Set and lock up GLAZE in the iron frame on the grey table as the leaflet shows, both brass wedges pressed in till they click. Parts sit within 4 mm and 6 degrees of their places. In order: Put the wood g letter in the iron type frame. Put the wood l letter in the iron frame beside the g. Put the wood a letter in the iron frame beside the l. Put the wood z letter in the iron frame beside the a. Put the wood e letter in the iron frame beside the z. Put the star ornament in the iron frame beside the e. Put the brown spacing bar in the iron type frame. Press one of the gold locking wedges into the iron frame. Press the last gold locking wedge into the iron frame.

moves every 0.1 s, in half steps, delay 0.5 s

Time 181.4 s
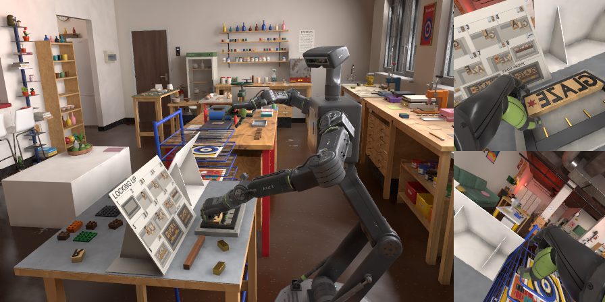C515 R501583699450587498413450501037t515511624i515582626m506544574r490540566l478540559e588562766 L482649567488590541597520484039t515490624i515416625m506457574r490459565l479460559e571583507

L495448476493500499500t500489500i500512500
L491448455486500497500t500497500i500505500
L483460425479502493500t500495500i500504500l501500499
L479482401472502492500i500504500l501500500
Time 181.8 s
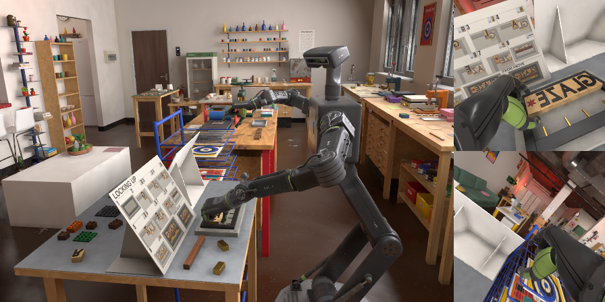C515 R501583699450587498413450501037t515511624i515582626m506544574r490540566l478540559e588562766 L482650567488590541597520484037t515489624i515417625m506457574r490459566l478461560e571583507

L474496391469500492500e486488503
L476504393467500491500t500497500
L477506403472500492500t500496499i500505499
L482510415476500493500t501489498i501511498m501500498r500500498l500500498
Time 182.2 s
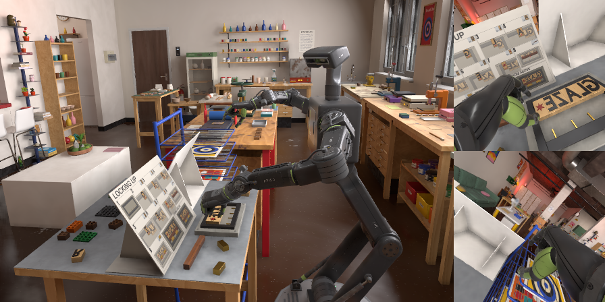C515 R501583699450587498413450501037t515511624i515582626m506544574r490540566l478540559e588562766 L481640562489593536597518483026t515482624i515426625m506457574r490459566l478461560e573579506

L486508439480500495500t500498500i500502500m501500500r500501500l500499500
L494504460486500497500t500494499i500506499m500500499r500500499l500499499
L498500482t499505501i499494501m500500502r500500501l500500501
Lr500500501
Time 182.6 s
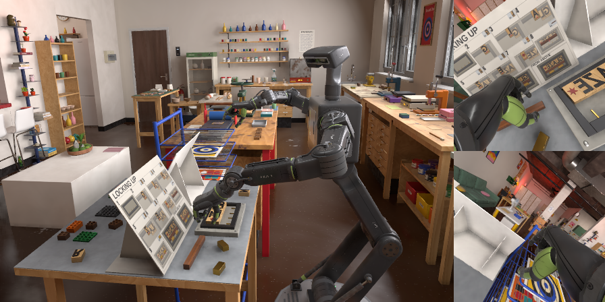C515 R501583699450587498413450501037t515511624i515582626m506544574r490540566l478540559e588562766 L475639538496599515598507480022t515480624i515429625m506457574r490459566l479461560e572576506

hold
hold
L492508503i500499500
L482522505
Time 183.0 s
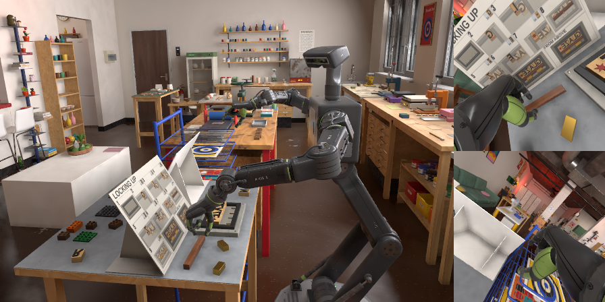C515 R501583699450587498413450501037t515511624i515582626m506544574r490540566l478540559e588562766 L472642524500600501598500479013t516474623i516435625m507457573r490460565l479460559e569577507

L479532505
L482534505
L490534502
L499532501
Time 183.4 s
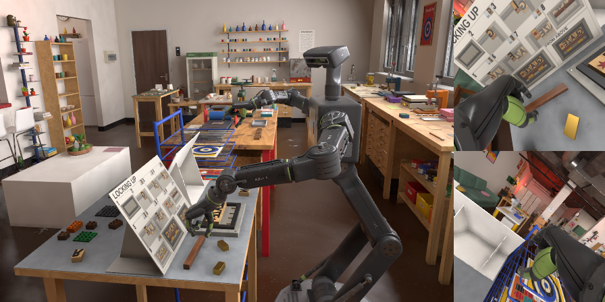C515 R501583699450587498413450501037t515511624i515582626m506544574r490540566l478540559e588562766 L472642523500600500598500479019t515477624i515430625m507457574r490460566l479461559e569577507

L501528501
L501522501
L503512500
hold
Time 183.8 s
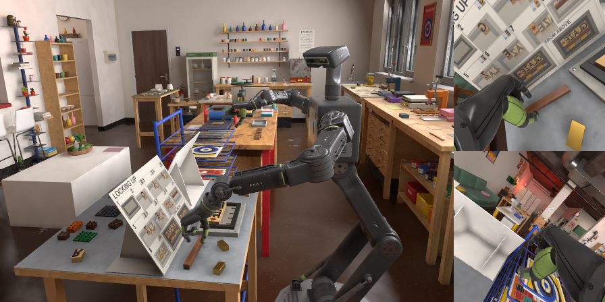C515 R501583699450587498413450501037t515511624i515582626m506544574r490540566l478540559e588562766 L468648524500600501598500479020t515478624i515429625m507457575r490460566l479461559e564581510

hold
Lt500496500i500504500
hold
Lt500496500i500504500
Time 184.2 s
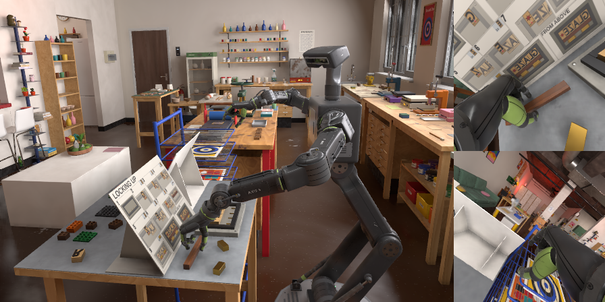C515 R501583699450587498413450501037t515511624i515582626m506544574r490540566l478540559e588562766 L467655523500600500598500480020t515478624i515429625m507457575r490460566l479461559e562584512

Lt500497500i500504500
Lt500497500i500504500
Lt500497500i500504500
Lt500497500i500505500
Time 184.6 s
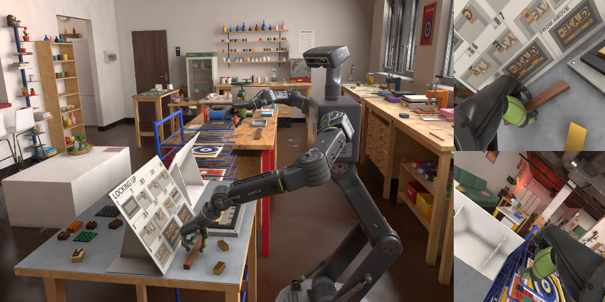C515 R501583699450587498413450501037t515511624i515582626m506544574r490540566l478540559e588562766 L467656523500600500598500479017t515476624i515431625m507457574r490460566l479461559e562584512

Lt500496500i500505500
Lt500501500i500501500
Lt501495499i501506498m500500499r500500499l500500499
Lt501488496i502512495m500500497r500500497l500500497
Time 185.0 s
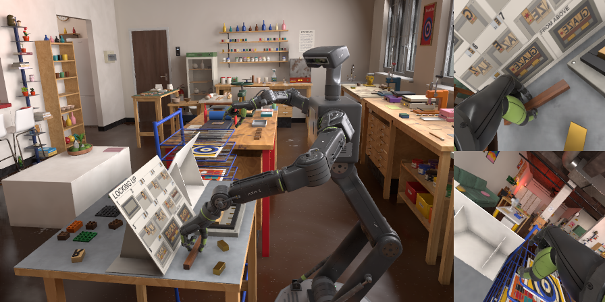C515 R501583699450587498413450501037t515511624i515582626m506544574r490540566l478540559e588562766 L467655523500600500598500479011t515472624i515436625m507457575r490460566l479461559e562584512

Lt502483495i503516494l501500497
Lm500500497r500500497
Lt501483495m500500497r500500497l501499498
Lm500500497l501500498
Lm500500497r500500497l500500498
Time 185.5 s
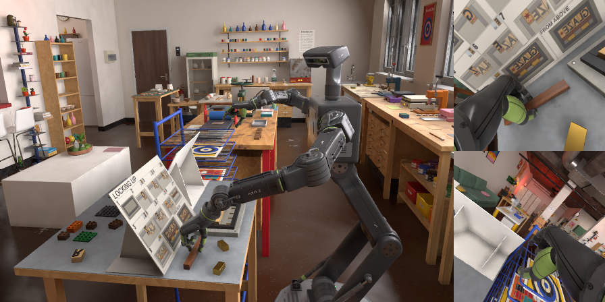C515 R501583699450587498413450501037t515511624i515582626m506544574r490540566l478540559e588562766 L467655524500600500598500479009t515471624i515439626m507457574r490460566l479461559e562584512

Lt502484495m500500497r500500497l500500498
L501494501
L501478501m500500497r500499498l500499498
L503458503
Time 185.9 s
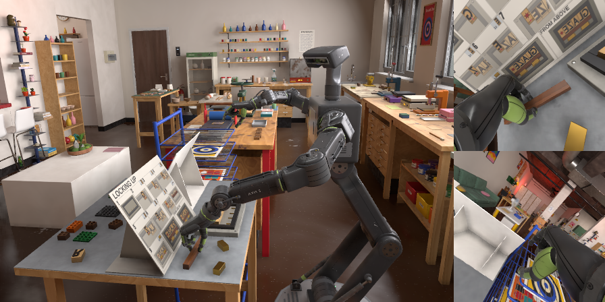C515 R501583699450587498413450501037t515511624i515582626m506544574r490540566l478540559e588562766 L467656523500600500598500479006t515470624i516440625m507456571r490460562l479461556e562584512

L507438513m500500497r500499498
L516430527
L529444556500498503500m500499498r499499499l500499499e528470483
L542466586500496506500
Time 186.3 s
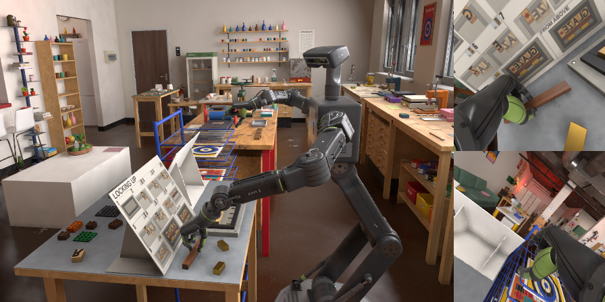C515 R501583699450587498413450501037t515511624i515582626m506544574r490540566l478540559e588562766 L467655524500600500598500479006t515469624i516440625m507456567r490460559l479460553e562584512

L550480604502498507500
L552488607502498507500t503484495r500498499
L552492607502496507500
L551496605503496506500
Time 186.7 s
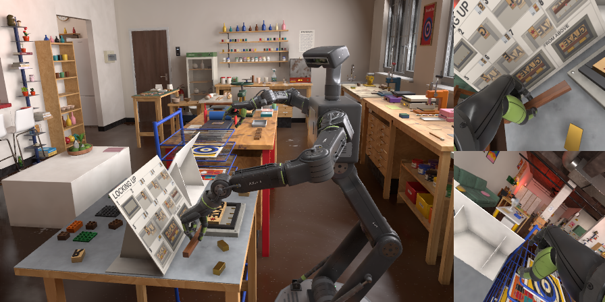C515 R501583699450587498413450501037t515511624i515582626m506544574r490540566l478540559e588562766 L468644526500600500598500479006t515469624i516440625m507456564r491459557l479460552e565580509

L552502607503498506500
L551506603502498507500
L548508597500498506500e468524519
L542508588501498504500e462526525
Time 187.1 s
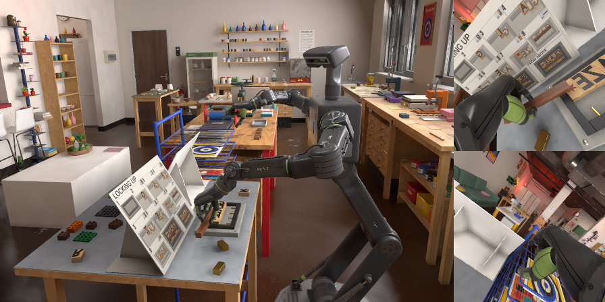C515 R501583699450587498413450501037t515511624i515582626m506544574r490540566l478540559e588562766 L478639547495600500598505481007t515469624i516440625m507455563r490458556l478459551e570577506

L532506567501498504500e469522520
L525504543
L513500521
hold
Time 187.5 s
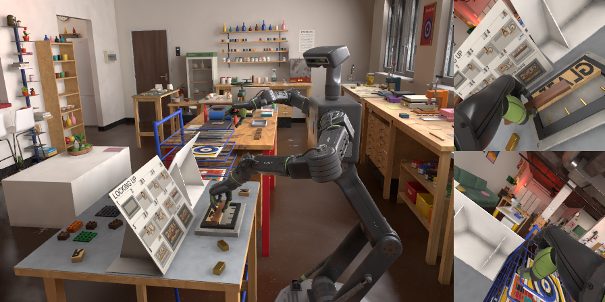C515 R501583699450587498413450501037t515511624i515582626m506544574r490540566l478540559e588562766 L489640569489599502598511483007t516469624i516440625m507455563r490457556l478459551e568580508

hold
hold
hold
hold
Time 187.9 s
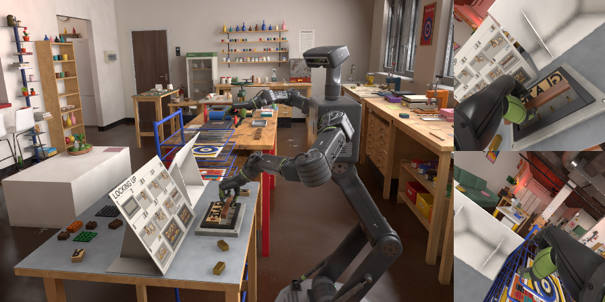C515 R501583700450587498413450501037t515511624i515582626m506544574r490540566l478540559e588562766 L496642584486599502598514485007t516469624i516440625m507455563r490457556l478459551e562585512

hold
L501498499
hold
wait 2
L500508497496500501500
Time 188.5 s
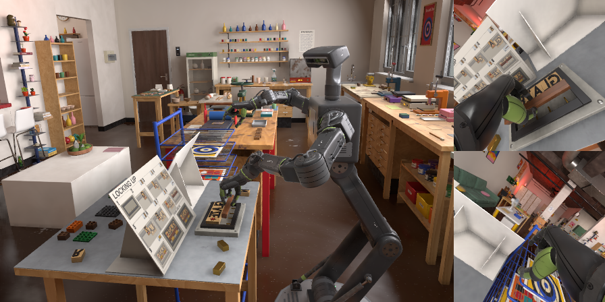C515 R501583700450587498413450501037t515511624i515582626m506544574r490540566l478540559e588562766 L496642585487599502598513485007t516469624i516440625m507455563r490457556l478459551e561585512

L499516496490498504500
L500522497490498507500
L501520501493500507500
L503516500
L503510500
L503504506501500501500
